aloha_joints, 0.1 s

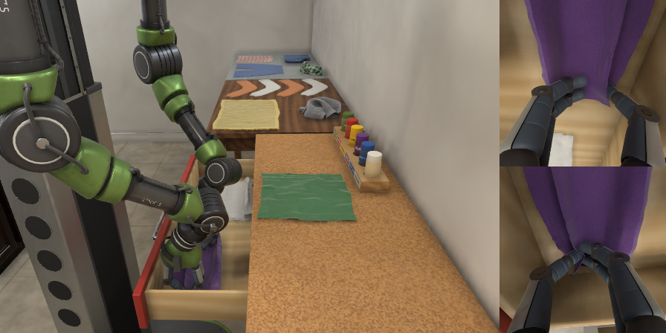R joints -43 -9 62 20 -88 26, 188 -74 723, 2 0 -100, 99 17 2, 0, tips 0 -9 146, 12 3 147, -12 5 147. L joints -33 -15 67 26 -83 33, 168 106 720, 1 0 -100, -98 -18 -1, 24, tips 0 39 145, 12 -3 143, -12 -2 143. Torso joints 815. Base. Camera 480 -663 1369, -20 87 -45, 98 21 -2
[-0.580, -0.263, 1.169, 0.457, -1.454, 0.572, 0.19, 0.000, 0.039, 0.145, 0.012, -0.003, 0.143, -0.012, -0.002, 0.143, -0.743, -0.152, 1.089, 0.344, -1.534, 0.454, 0.00, 0.000, -0.009, 0.146, 0.012, 0.003, 0.147, -0.012, 0.005, 0.147, 0.815, 0.000, 0.000, 0.000]

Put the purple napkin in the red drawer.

[-0.588, -0.263, 1.163, 0.456, -1.437, 0.575, 0.22, 0.000, 0.042, 0.145, 0.012, -0.003, 0.143, -0.012, -0.003, 0.143, -0.743, -0.152, 1.091, 0.344, -1.535, 0.454, 0.00, 0.000, -0.012, 0.145, 0.012, 0.006, 0.147, -0.012, 0.007, 0.147, 0.815, 0.000, 0.000, 0.000]
